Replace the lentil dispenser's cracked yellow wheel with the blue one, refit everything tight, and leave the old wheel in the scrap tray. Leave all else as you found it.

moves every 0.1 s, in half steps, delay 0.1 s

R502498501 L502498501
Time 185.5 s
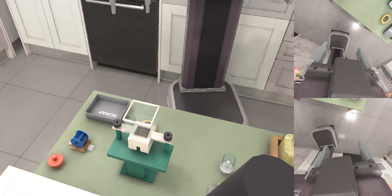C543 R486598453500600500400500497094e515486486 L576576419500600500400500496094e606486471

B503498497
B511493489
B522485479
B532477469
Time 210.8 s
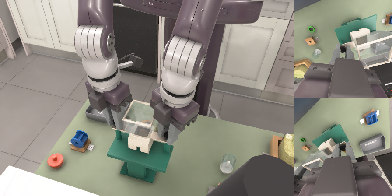C543 R480629363510599497421509561020e479520411 L510629353491600501432493573020e540519390

R504498505487394500500 L506498505514390498500
R504498505487394500500 L506498505515390500500
R502498506490392501500 L506498505515390500500
R502498506490392503500 L504498505512390498500
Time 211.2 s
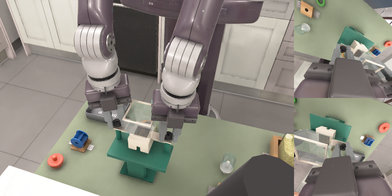C543 R480629363511599497403510478020e479520412 L511629353491600503401491492020e540519389

R502498506489392504500 L504498505511390496500
R501496504489392504500 L504496505511390496500
R501496504489394504500 L504496505511390496500
R501496504489394504500 L501498504511390496500
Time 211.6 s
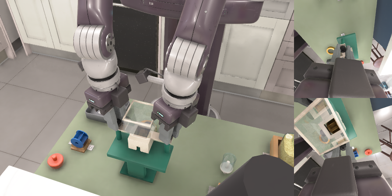C543 R480629363511599498448504415020e479520412 L511629353490599503437496423019e540518389

R501496504487392504500 L501498504511392496500
R501496504487392504500 L501496504513392496500
R501496504487392504500 L501496502513392496500
R501494504486392502500 L501494502513392496500
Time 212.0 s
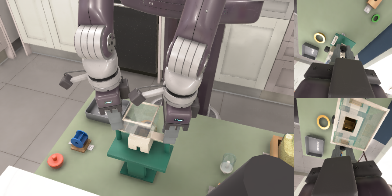C543 R480629364510599498513497401020e479521412 L511629353490599503501503400019e540518389

R501494502486394502500 L502494501511394496500
R501494502490406501500 L501494502510404497500
R500494500492422502500 L501496502507422496500
R500494500494454502500 L501496502503454497500
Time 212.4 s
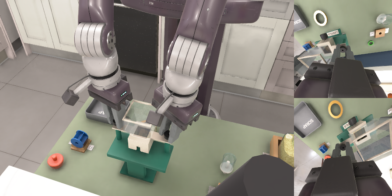C543 R480628364510599497581490443020e480520413 L511628353489599504574511434019e540518389

R501496502
hold
R501498502500500500500 L501498502500500500500
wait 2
R501486502500504500500 L502486501500504500500
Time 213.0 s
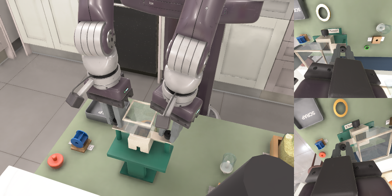C543 R480628364510599497588490454020e480520413 L511627353490599504582510444019e540517389

R501474502502514499500 L502474501498512501500
R495470510504538501500 L507470508496536501500
R488476516506564500500 L512476517494562500500
R480486525509588501500 L519486528491584499500
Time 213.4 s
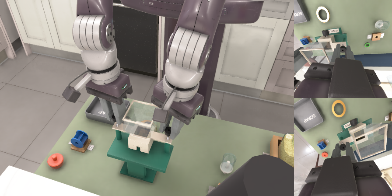C543 R480624364510599497582490443020e480517415 L511624353490599503575510434019e541514390

R476496530511602501500 L523494533491598499500
R475498533511608503500 L525498534491606499500
R475498533511608503500 L526498536493608498500
R473498533509610503500 L526498538493608498500
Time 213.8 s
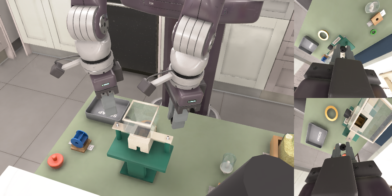C543 R475622370507600498525496403020e478513417 L516622360493600502517504401019e543510394

R473498533507610504500 L526498536493606498500
R475498533507610504500 L526498536494606495500
R474500531506610505500 L526500536494608495500
R476508530506610505500 L525510534497608497500
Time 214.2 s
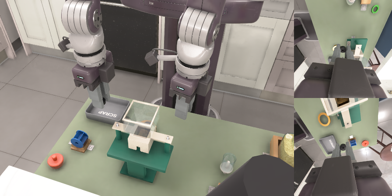C543 R469622377504600499448501415020e475511420 L521622367497600501442499418019e544506398

R478518530504610505500 L522524531497606497500
R482542524503610503500e494506502 L518548524499606496500e482526482
R486566517501606504500e487544479 L512572517499602498500
R492590509501592502500 L507592508499586498500
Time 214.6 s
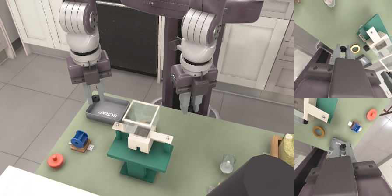C543 R464627382501600500402501479020e473512420 L526628373500600501401500483019e543508398

R497602505500574500500 L504602505498564501500
R501600502500544500500 L501598502498536501500
R501594502498516501500 L502590501
R502570501 L502566501
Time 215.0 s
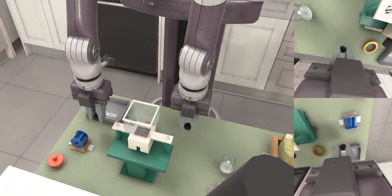C543 R463648383501600501405500531020e470528413 L526648374501600501405501531019e537525391

R502546501 L502542501
R502528501 L501526502
R501520502 L501518502
L501510502
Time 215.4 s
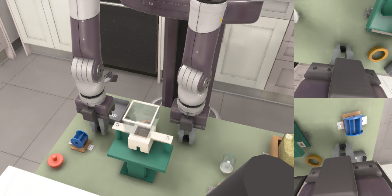C543 R463660384501600500405500532020e470538410 L526660374501600500405501532019e535535388

R501502502
hold
hold
R501498502500500500512 L502500499501500502513
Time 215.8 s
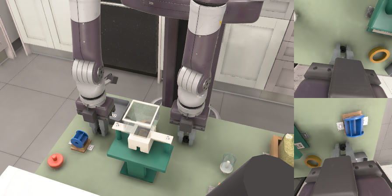C543 R463661383500600500405500532020e469539410 L526660374501600500405501532019e535536388

L502498501
R501496502 L502496501
R503494503
R503494503 L501494502
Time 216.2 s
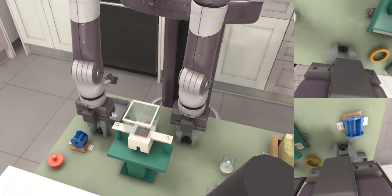C543 R463661383500600500405500532032e469539410 L527660374500600501405500532032e536536388

R501490502 L500490500
R500472500 L500472500
R500448500 L501452502
R501420502 L501426502
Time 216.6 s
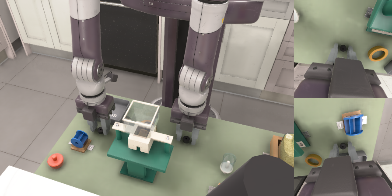C543 R463658384500600500405500532032e470536411 L527658374500600500405500532032e536533388

R500400500 L501406502
R498390501 L500394500
R491390499 L500394500
R471400494 L500394500
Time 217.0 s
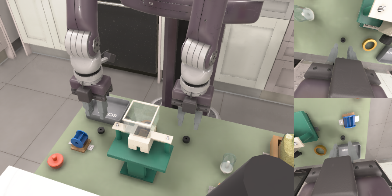C543 R463639384500600499405501532032e471520417 L527640374500600500405500532032e540517394

R453414491 L498394499
R451440492 L487396491
R460464493 L473406481
R478484496 L453430462
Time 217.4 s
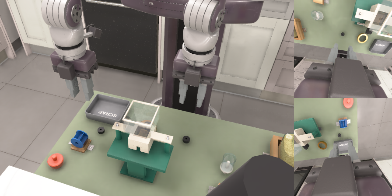C543 R455621382501600499405501532032e468509423 L525618374500600500405500532032e546501403

L434456447
R500500500 L423480440
L424496442
R501498502 L440522454
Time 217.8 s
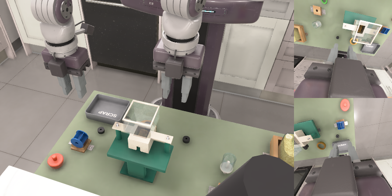C543 R452619381500600500405500532032e467509424 L513607363500600501405500532032e542501402

L459542469498500501500
L480548483
L494540495
L500524500
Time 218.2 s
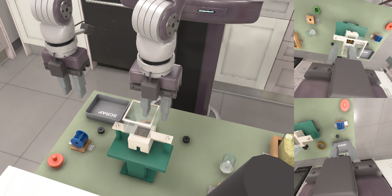C543 R452619381500600500405500532032e467508424 L503614356501600501405501532032e535511396

hold
L502500501
hold
L502498501
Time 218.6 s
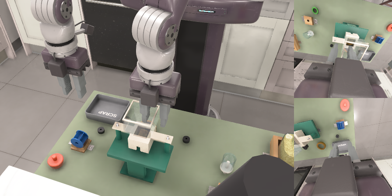C543 R452619382500600500405500532032e467508424 L503617356501600500405500532032e535513396

hold
L501498502500500500468
hold
hold
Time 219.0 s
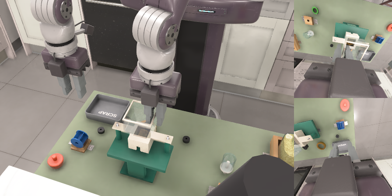C543 R452619382500600500405500532032e467509424 L503617356501600500405500532002e535513396

L502498501
L502492501
L501480502
L500466500
L501458502
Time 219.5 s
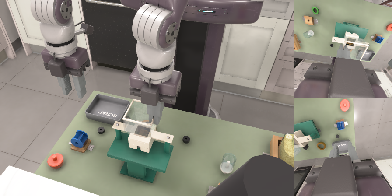C543 R452619381500600500405500532032e467509424 L503616356500600500405500532001e535512396

L508450506
L521438513
L546444519
L577464525
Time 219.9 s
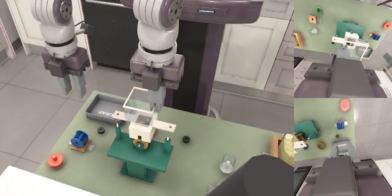C543 R452619381500600500405500532032e467509424 L505605357500600500405500532001e538505400

L598484526
L608494525
L612498524
L612498524
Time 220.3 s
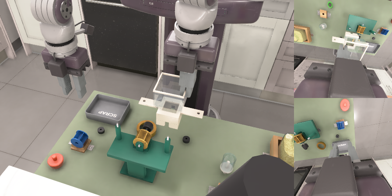C543 R452619382500600500405500532032e467509424 L523601362500600500405500532001e549495404

L611502527
L611508527
L601528523e541496490
L584558520e530518468
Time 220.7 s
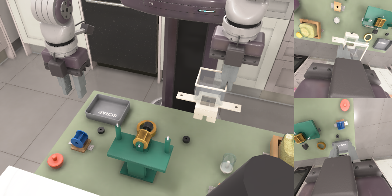C543 R452619382500600500405500532032e467509424 L546602367500600500405500532001e561490408

L559584513e513542448
L532600509e499560435
L514602506
L506600505
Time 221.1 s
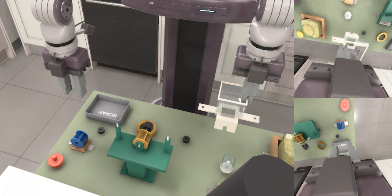C543 R452619381500600500405500532032e467509423 L559618369500600500405500532001e565497398

L501584504
L501558504
L501536502
L501526502
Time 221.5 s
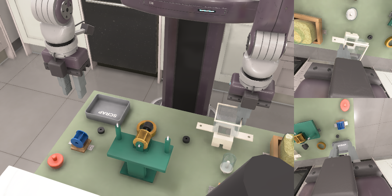C543 R452619381500600500405500532032e467508423 L559635370501600500405500532001e563511388

L499516502
hold
L501500502
hold
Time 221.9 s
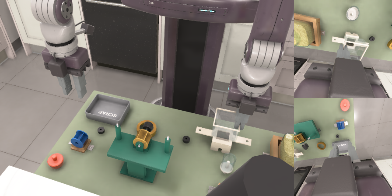C543 R452619381500600500405500532032e467508423 L559639370501600500405500532001e562514386

hold
L501500502500500500540
L500500500500500500540
L500498500500500500529
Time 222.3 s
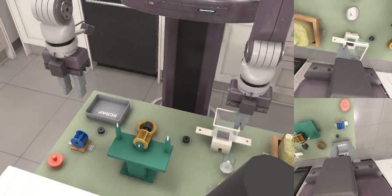C543 R452619381500600500405500532032e467508423 L559639370500600500405500532016e563514386

hold
L501494502
L501490502
L501474502
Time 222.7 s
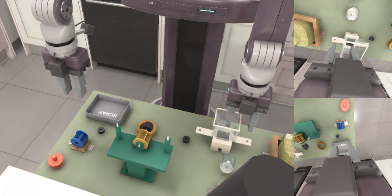C543 R452619381500600500405500532032e467508423 L559639370500600500405500532045e563514386

L496456501
L479446500
L457448503
L429466501
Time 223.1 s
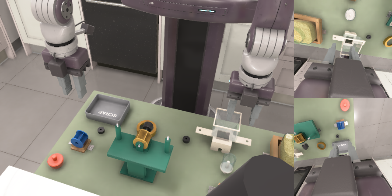C543 R452619381500600500405500532032e467508423 L558631370500600500405500532045e562507390

L406486500
L391498498
L387500499499500502500
L387500501
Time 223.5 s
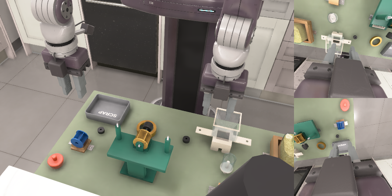C543 R452619381500600500405500532032e467508423 L539627369501600500405501532045e551506395

L387500501
L387500499
L389502499
L404514500499502502500
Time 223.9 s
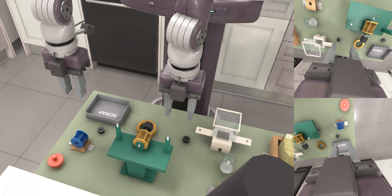C543 R452619382500600500405500532032e467508423 L516627369501600499405501532045e538510398

L423526501
L454538500
L484546501
L498546501
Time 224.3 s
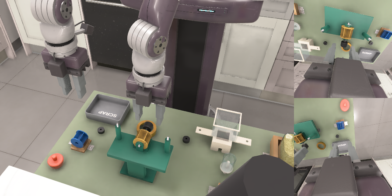C543 R452619382500600500405500532032e467508423 L499631368501600499405501533045e528518399

L502538501
L502520501
L502506501
hold
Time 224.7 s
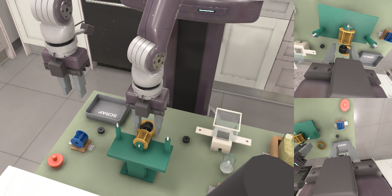C543 R452619381500600500405500532032e467508424 L499639368500600499405500532045e526525397

hold
R502498501500500500523 L501498502500500500460
L501498502500500500460
L500498500500500500464
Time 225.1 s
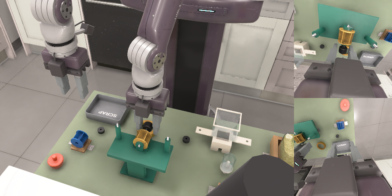C543 R452619382500600500405501532055e467508423 L499639368500600499405500532024e526525397

hold
L503498503
L503496510502500499500
L506496519504500499500
L511496530
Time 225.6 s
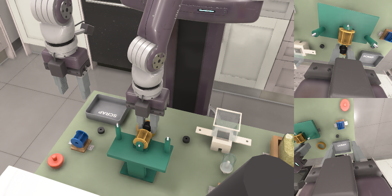C543 R452619381501600500405501532055e467508423 L499639369500600500405500532023e526524397

L514498540
L515498543
R511498496 L518496545
R531498486 L518496545
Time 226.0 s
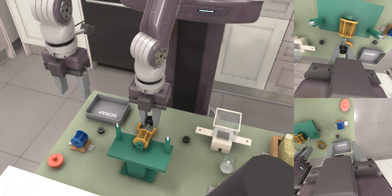C543 R452619381500600500405500532055e467508424 L501639375500600500405500532023e526522399

R556498472 L522498545
R578498461 L534498548
R590498453 L551498530
R594500452 L571498501
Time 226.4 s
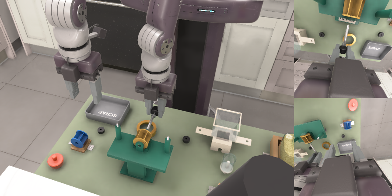C543 R463619376500600500405500532055e473509420 L505639384500600500405500532023e526519403

R595498450 L585498478
R595498450 L589498469
R592508453 L577498470
R585528457 L558498478
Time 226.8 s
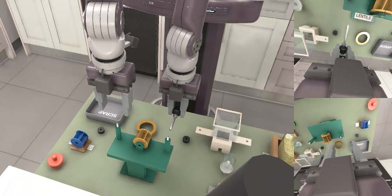C543 R482619366500600500405500532055e484513415 L521639381500600501405500533023e535516398

R563546468 L534498488
R535562485 L513498494
R511562496
R502552501
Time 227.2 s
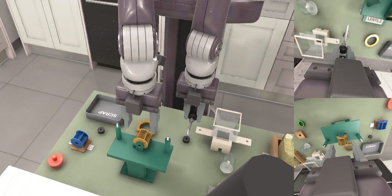C543 R496628359500600501405500532055e492523409 L530639378500600501405500532023e541515395

R499540502
R501532502 L501498502
R501522502
R500510500
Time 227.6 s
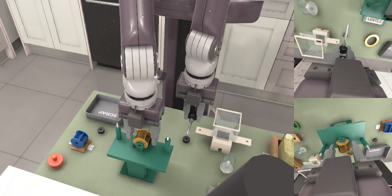C543 R496638359501600500405500532055e492530406 L530639378501600501405500532023e541515395

hold
R499498502
hold
R501498502500500500476
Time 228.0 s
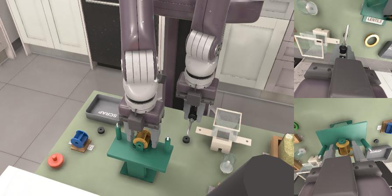C543 R496639358501600500405501532055e492531406 L530639378501600501405500532023e541515395

hold
hold
hold
R499492502
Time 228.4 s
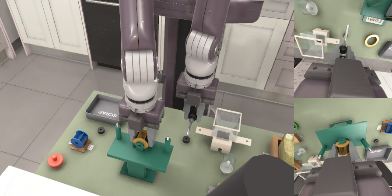C543 R496639359501600500405501532037e492531406 L530639378501600501405500532023e541515395

R498482501
R500464500500500500490
R500446500
R494436514
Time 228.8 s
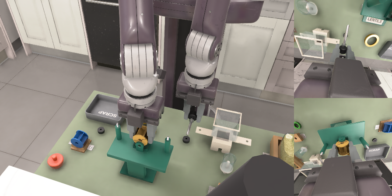C543 R496634358501600500405501532037e492528407 L530639378501600501405500532023e541515395

R481432535
R466446559
R453472579
R448494589
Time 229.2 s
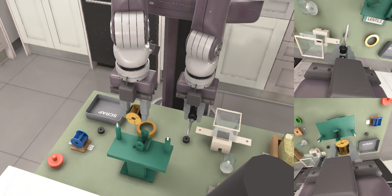C543 R491622367501600499405501532037e489516413 L530639378500600501405500532023e541515395

R445506592
R447520592
R450536589e468504526 Le499500498
R454550581
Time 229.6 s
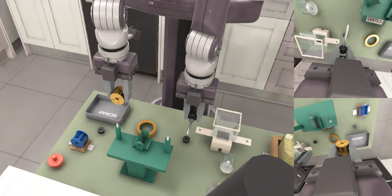C543 R479625385501600500405501532037e483509421 L530639378501600501405500532023e541515395

R454558577
R459562571
R465566563
R475562547
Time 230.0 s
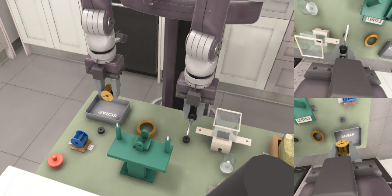C543 R470638400501600500405501532037e475514423 L529639378501600501405500532023e540515394

R487550527
R497532509
hold
R500502500
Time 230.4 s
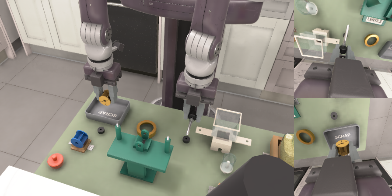C543 R467647405501600500405500532037e471522421 L529639378501600501405500532023e540515394

hold
hold
R501518502
R501536502
R501540502
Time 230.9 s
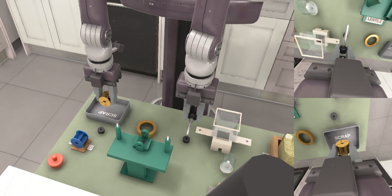C543 R467649405501600500405500532037e471524420 L530639378501600501405500532023e540515394

R502534501
R502526501
R501520502
R501510502
